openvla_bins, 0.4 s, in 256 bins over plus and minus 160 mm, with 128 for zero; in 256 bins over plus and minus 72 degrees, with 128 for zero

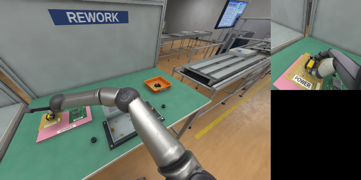R -455 138 490, -49 81 32, -48 -56 68, 22, tips 12 22 104, 20 56 106, 5 56 105, -9 35 48. Base. Camera 1306, 0 -77 -63

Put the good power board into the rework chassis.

205 126 125 128 128 128 21 128 128 128 128 128 128 128 128 128 128 128 128 128 128 128
